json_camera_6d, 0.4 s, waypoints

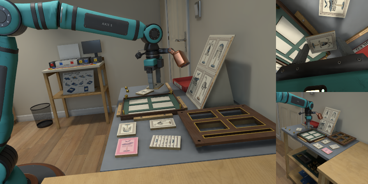R 81 -40 898, 11 95 29, 44 -31 84, 80. Camera 293, -11 -95 -28
{"arm": {"position": [0.081, -0.040, 0.898], "rotation": [-0.891, -0.040, 0.453, 0.442, -0.310, 0.842], "gripper": 0.080}}

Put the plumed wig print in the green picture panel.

{"arm": {"position": [0.092, -0.021, 0.838], "rotation": [-0.300, -0.241, 0.923, 0.948, -0.185, 0.260], "gripper": 0.074}}
